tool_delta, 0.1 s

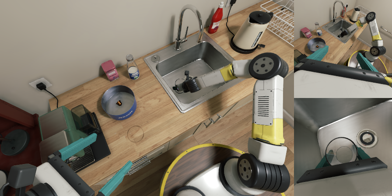R 161 978 603, -18 85 50, 94 0 34, 77. L -130 390 55, 44 66 61, 82 -2 -58, 110. Camera 1759, -7 88 46, 100 8 0

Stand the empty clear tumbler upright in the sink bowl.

R498500503500500500485 L500500500500500500500
